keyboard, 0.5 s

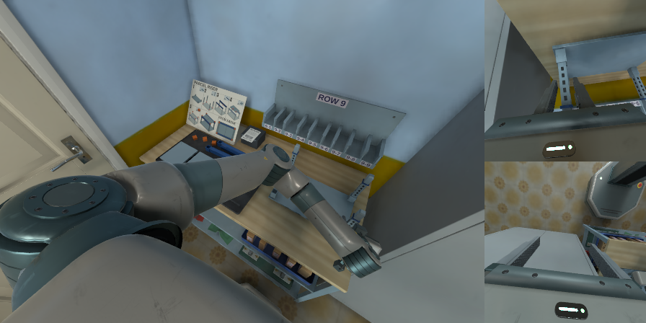R 578 535 -104, 0 100 0, -82 0 57, 128. L 418 688 283, 43 64 64, -83 0 56, 40. Base. Head 34 49. Camera 1576, 0 75 66, 100 0 0

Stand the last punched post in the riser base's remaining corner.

L> a15 r24 s23
